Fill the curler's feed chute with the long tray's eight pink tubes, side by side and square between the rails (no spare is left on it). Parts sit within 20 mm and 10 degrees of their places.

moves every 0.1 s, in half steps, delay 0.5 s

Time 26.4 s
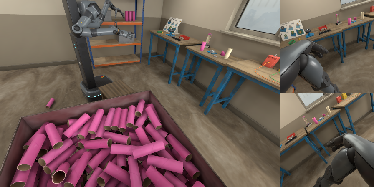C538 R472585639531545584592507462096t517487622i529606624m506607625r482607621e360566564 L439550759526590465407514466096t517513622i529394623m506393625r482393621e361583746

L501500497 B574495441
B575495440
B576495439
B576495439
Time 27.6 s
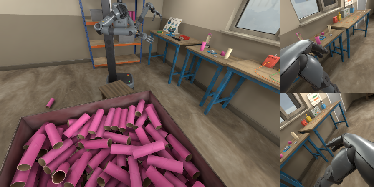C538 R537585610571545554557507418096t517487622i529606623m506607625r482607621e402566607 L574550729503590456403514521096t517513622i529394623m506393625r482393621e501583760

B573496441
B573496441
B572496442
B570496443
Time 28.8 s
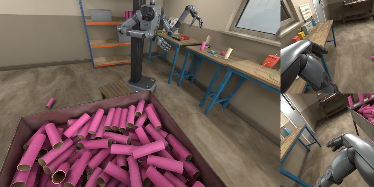C538 R577585552589545509506507400096t517487622i529606624m506607625r482607621e460566620 L670550634480590461429514569096t517513622i529394623m506393625r482393621e624583699

B553498458
B550498460
B547498461
B545498464
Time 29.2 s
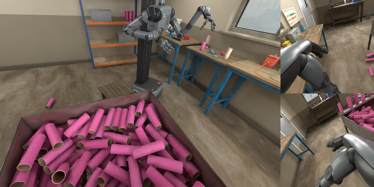C538 R582585532589545495490507401096t517487622i529606623m506607625r482607621e476566618 L687551598474590465440514579096t517513622i529394623m506393625r482393621e651583671

B542499467
B539499470
B536499472
B533499473
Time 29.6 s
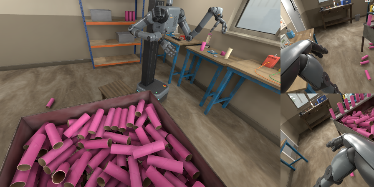C538 R583585516588545483477507403096t517487622i529606623m506607625r482607621e490566614 L696550567469590469451514586096t517513622i529394623m506393625r482393621e670583644

B530499476
B527499479
B524499482
R503500501e492496493 L502500504 B520500485
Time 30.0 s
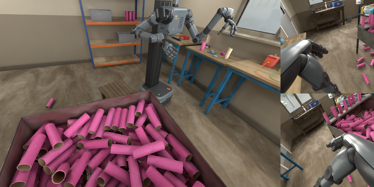C538 R583585502585545474467507406096t517487622i529606624m506607625r482607621e500566610 L701550542466590472461514591096t517513622i529394623m506393625r482393621e682583622

Re492496493 B517500488
R499498503 B514500489
B511500490
B507500493
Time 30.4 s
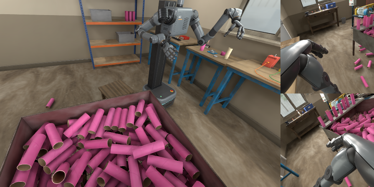C538 R581585493583545467460507409096t517487622i529606623m506607625r482607621e506566607 L702550523464590475468514594096t517513622i529394623m506393625r482393621e689583606

B504500495
hold
hold
R500500500
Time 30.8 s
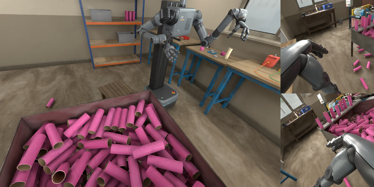C538 R581585487582545465457507410096t517487622i529606623m506607625r482607621e509565604 L703551514463590476471514595096t517513622i529394623m506393625r482393621e692583598

hold
hold
hold
hold
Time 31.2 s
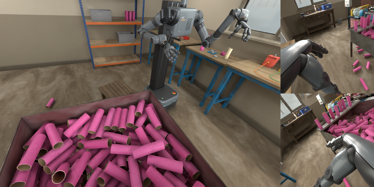C538 R581585486582545464456507410096t517487622i529606623m506607625r482607621e509565603 L703550512463590476472514595096t517513622i529394623m506393625r482393621e693583596

hold
B502500500
B506500500
B511500500
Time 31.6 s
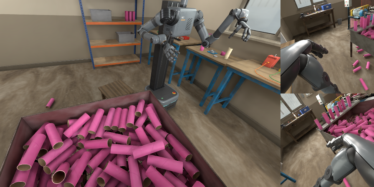C538 R581585486582545464456507411096t517487622i529606623m506607625r482607621e509565603 L703550511463590476472514595096t517513622i529394623m506393625r482393621e693583596

B516500500
B521500500
B525500500
B529500500
B534500499
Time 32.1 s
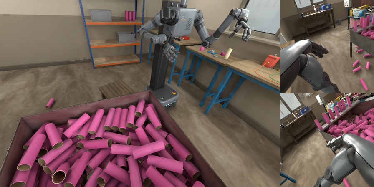C538 R581585485582545463456507411096t517487622i529606623m506607625r482607621e511565602 L703550510463590476472514595096t517513622i529394623m506393625r482393621e694583594

B538500499
B542500498
B546500497
B549500496
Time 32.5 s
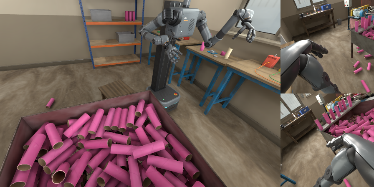C538 R586585477581545463455507411096t517487622i529606623m506607625r482607621e517565594 L708550501463590476473514595096t517513622i529394623m506393625r482393621e700583585

B552500496
B556500496
B559500495
B562500495
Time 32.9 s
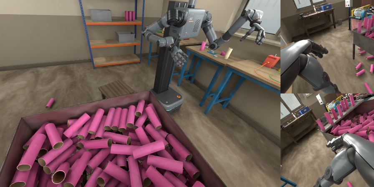C538 R595585463581545462455507411096t517487622i529606623m506607625r482607621e526565579 L717550487463590477473514595096t517513622i529394623m506393625r482393621e710583569

B565500495
B567500495
B569500494
B571500494
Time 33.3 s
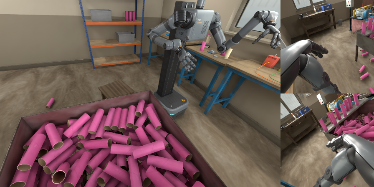C538 R606585444581545461454507412096t517487622i529606623m506607625r482607621e539565560 L728550466463590477474514596096t517513622i529394623m506393625r482393621e723583548

B572499494
B573499493
B575499495
B576500496
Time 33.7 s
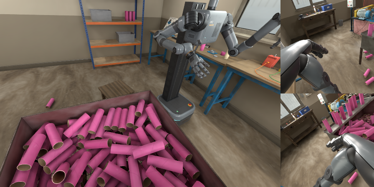C538 R620585420580545460452507412096t517487622i529606623m506607625r482607621e555565537 L742550440462590478476514596096t517513622i529394623m506393625r482393621e738583522

B576500496
B575500494
B575499493
B575499493
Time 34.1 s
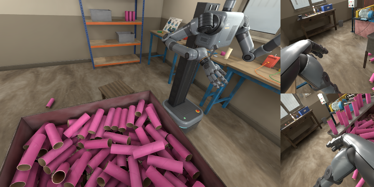C538 R633585394579545459451507413096t517487622i529606623m506607625r482607621e571565511 L756550411462590478478514597096t517513622i529394623m506393625r482393621e754583493

B575500495
B573500497
B572500495
B570499494
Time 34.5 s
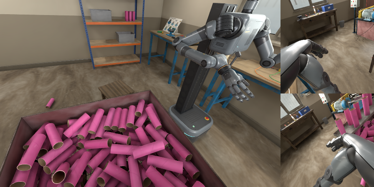C538 R649585366579545458449507414096t517487622i529606623m506607625r482607621e588565485 L772551382461590479479514597096t517513622i529394623m506393625r482393621e770583463

B569499494
B567500495
B564500497
B561500496
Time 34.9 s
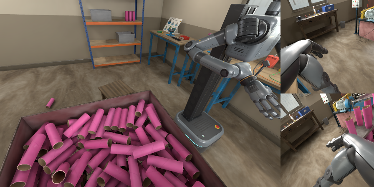C538 R662586338578545456448507415096t517487622i529606623m506607625r482607621e604565458 L786551352461590480481514597096t517513622i529394623m506393625r482393621e786583434

B558500495
B555500495
B552500495
B549500496
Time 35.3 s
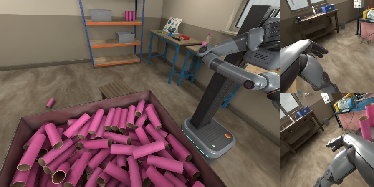C538 R675586312577545455447508416096t517487622i529606623m506607625r482607621e617565434 L798551324461590480482514597096t517513622i529394623m506393625r482393621e799583407

B545500497
B541500496
B537500496
B533500497
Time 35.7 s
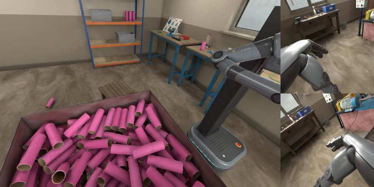C538 R685585291577545454446507416096t517487622i529606623m506607625r482607621e629565413 L809551301460590481484514598096t517513622i529394623m506393625r482393621e810583384

B528500498
B524500498
B520500499
B515500499
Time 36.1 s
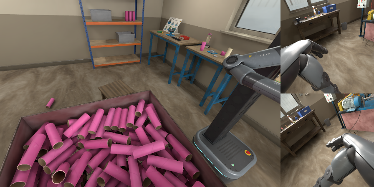C538 R692586274576545453445507417096t517487622i529606623m506607625r482607621e637565398 L816551283460590481485514598096t517513622i529394623m506393625r482393621e818583367

B510500499
B506500499
hold
hold
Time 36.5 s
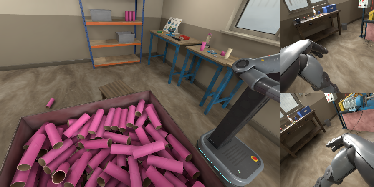C538 R697585264576545453444507417096t517487622i529606623m506607625r482607621e642565389 L821551272460590481485514598096t517513622i529394623m506393625r482393621e823583357

hold
hold
hold
hold
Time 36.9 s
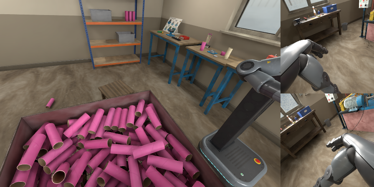C538 R698585260576545453444507417096t517487622i529606623m506607625r482607621e643565386 L822551268460590482485514598096t517513622i529394623m506393625r482393621e824583354

B502500499
B505500497
B508500494
B512500491
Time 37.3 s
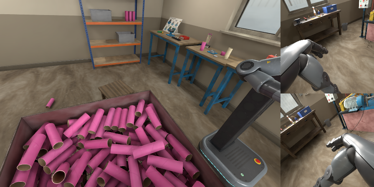C538 R698585260576545453444507417096t517487622i529606623m506607625r482607621e643565386 L822550269460590481485514598096t517513622i529394623m506393625r482393621e824583354

B516500489
B519500487
B523500485
B526500482
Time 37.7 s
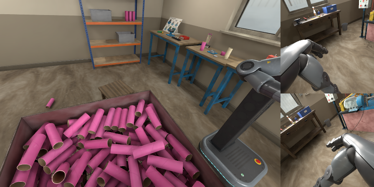C538 R698585260576545452444507418096t517487622i529606623m506607625r482607621e644565385 L822550267460590481486514598096t517513622i529394623m506393625r482393621e825583351

B530499480
B533499477
B536499477
B539499476
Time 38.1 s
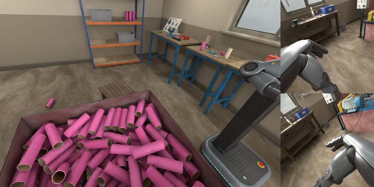C538 R697585254574545450441507420096t517487622i529606623m506607625r482607621e648565381 L821550257459590483489514598096t517513622i529394623m506393625r482393621e827583341

R500500500 L499500498 B543499472
B546499469
B549499468
B551498466
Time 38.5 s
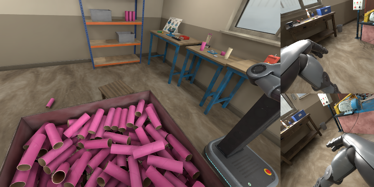C538 R695585244570545445436507424096t517487622i529606623m506607625r482607621e654565374 L819550240458590486496514599096t517513622i529394623m506393625r482393621e830583321

B554498464
B556498463
B559498463
B561498459
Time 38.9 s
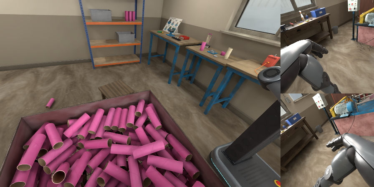C538 R691585231566545439430507429096t517487622i529606623m506607625r482607621e662565363 L814550215457590489504514599096t517513622i529394623m506393625r482393621e832583295

B564497458
B566497457
L497500499 B567497456
B568497456
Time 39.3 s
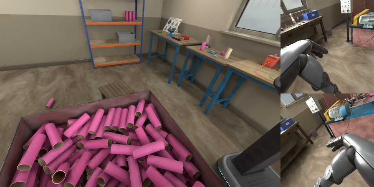C538 R684585214559545433422507438096t517487622i529606623m506607625r482607621e670565348 L805550185456590494515514598096t517513622i529394623m506393625r482393621e832583262

R498500501 B570497454
B572497454
B573496452
B574496451
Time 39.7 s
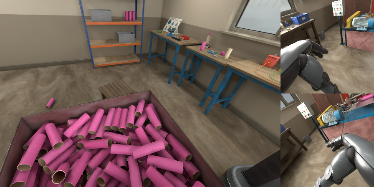C538 R674585196549545425415507448096t517487622i529606623m506607625r482607621e677565331 L790550151456590500527514595096t517513622i529394623m506393625r482393621e826583223

B575496452
B576496453
B576496451
B576496451
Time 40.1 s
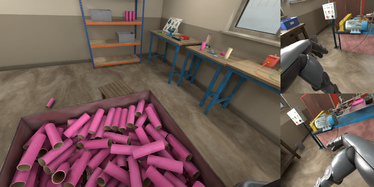C538 R660585177538545419408507461096t517487622i529606623m506607625r482607621e683565310 L769550117456590506540514590096t517513622i529394623m506393625r482393621e815583182

B577496451
B577496450
B576496450
B576496451
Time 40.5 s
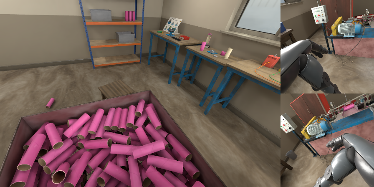C538 R643585160525545414403507475096t517487622i529606623m506607625r482607621e685565288 L741550084458590512554514583096t517513622i529394623m506393625r482393621e796583141

B576496452
B575496452
B573496452
B573496453
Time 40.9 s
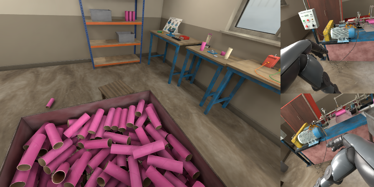C538 R622585145512545412401507490096t517487622i529606623m506607625r482607621e684565265 L708550054460590519566514574096t517513622i529394623m506393625r482393621e771583103

B572497455
B570497457
B568497457
B567497457
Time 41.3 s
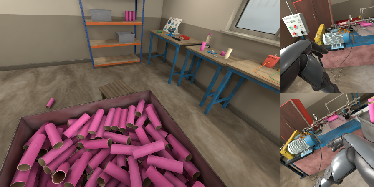C538 R600585134498545411400507505096t517487622i529606623m506607625r482607621e679565243 L671551031464590525576514563096t517513622i529394623m506393625r482393621e741583070

B566497459
B563497460
B561498462
B559498464
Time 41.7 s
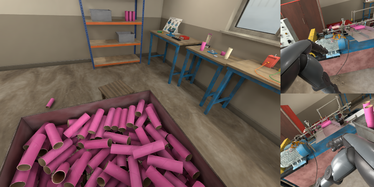C538 R578585126486545412402507520096t517487622i529606623m506607625r482607621e672565223 L633551015468590530585514551096t517513622i529394623m506393625r482393621e709583043

B557498465
B554498465
B551498469
B548499470
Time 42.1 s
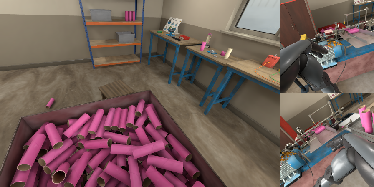C538 R557585122474545415406507532096t517487622i529606623m506607625r482607621e663565206 L597551004472590534591514540096t517513622i529394623m506393625r482393621e676583023

B545499472
B543499474
B540499475
B537499478
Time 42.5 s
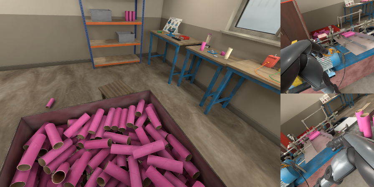C538 R539585121465545418410507543096t517487622i529606623m506607625r482607621e654565193 L565551000476590537595514529096t517513622i529394623m506393625r482393621e647583009

B533499480
B530499482
R502498499 L504498500 B526500485
B523500487
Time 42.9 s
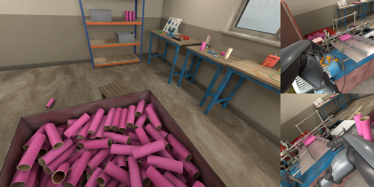C538 R524585121458545421414507550096t517487622i529606623m506607625r482607621e645565183 L540550000479590539597514521096t517513622i529394623m506393625r482393621e623583000

B519500489
L502500499 B516500489
B512500492
B509500493
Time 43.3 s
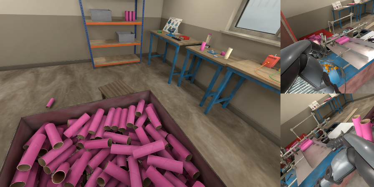C538 R514585122453545424418507556096t517487622i529606623m506607625r482607621e639565176 L521550000482590540598514514096t517513622i529394623m506393625r482393621e605583000

B505500495
hold
hold
B500500500
